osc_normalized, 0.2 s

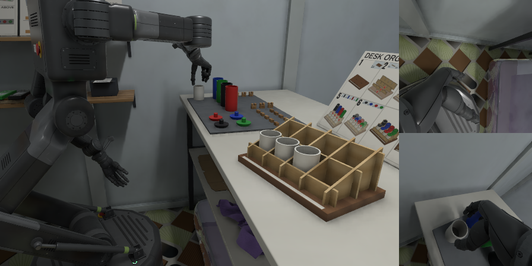R 611 97 863, 3 17 -99, 98 20 7, 68, tips 15 6 124, 24 88 125, 6 88 125, -10 40 66, -22 39 59. L 219 193 409, 46 -75 -48, -18 -61 77, 96, tips 15 12 123, 21 -106 124, 4 -106 125, -13 -107 122, -28 -104 102. Base. Camera -211 -1010 1091, 56 75 -34, 80 -60 -1

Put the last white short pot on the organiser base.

[-0.003, -0.001, 0.000, 0.000, 0.000, 0.000, -0.41, 0.000, 0.000, 0.000, 0.000, 0.000, 0.000, 0.000, 0.000, 0.000, 0.000, 0.000, 0.000, 0.000, 0.000, 0.000, 0.000, 0.000, 0.000, 0.000, 0.000, 0.000, -1.00, 0.000, 0.000, 0.000, 0.000, 0.000, 0.000, 0.000, 0.000, 0.000, 0.000, 0.000, 0.000, 0.000, 0.000, 0.000, 0.000, 0.000, 0.000]
